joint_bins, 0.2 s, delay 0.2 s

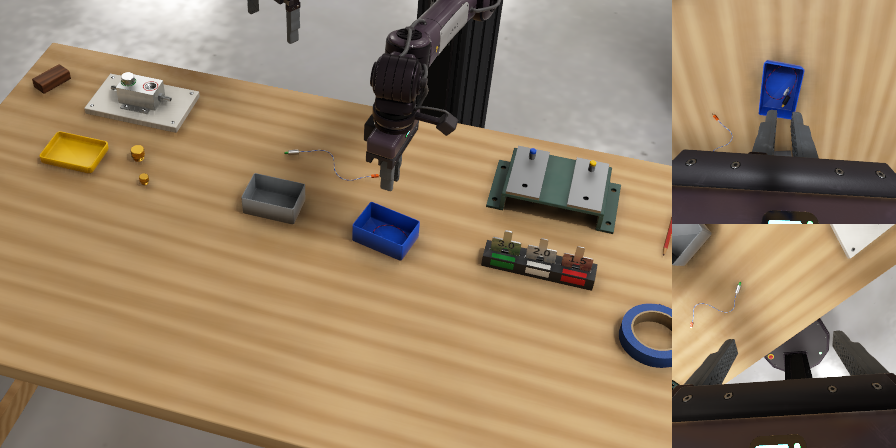R joints 19 -8 -41 95 16 -115 26, 442 43 232, 0 0 -100, 0 -100 0, 110. L joints 17 10 22 83 12 -101 -100, 498 438 155, 1 0 -100, 90 43 1, 16. Torso joints 887. Camera 1352 1314 1305, -45 -53 -72, -77 64 1

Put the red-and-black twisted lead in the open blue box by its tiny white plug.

128 128 128 128 128 128 128 255 128 128 128 128 128 128 128 37 128
